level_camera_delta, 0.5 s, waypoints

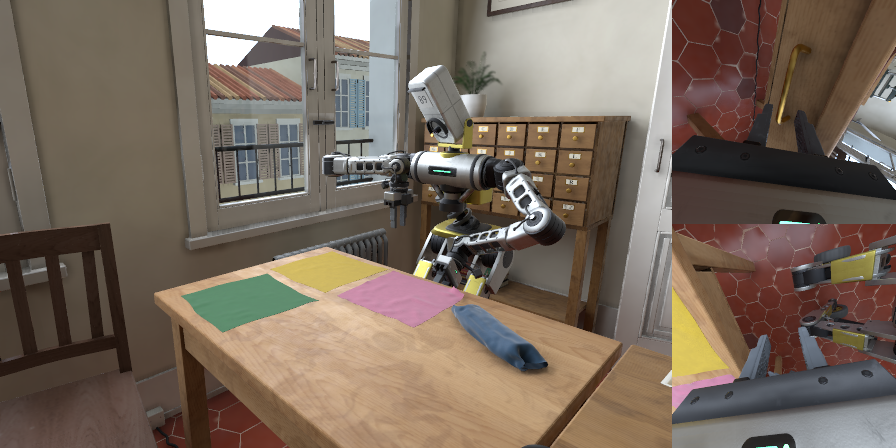R 222 367 1474, 0 100 0, 74 0 68, 40. L 300 537 1216, -59 60 -54, -44 -80 -41, 31. Base. Camera 1210, 0 24 97, 100 1 0

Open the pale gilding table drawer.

R500500500500500500500 L470529472497500503500 B500500500
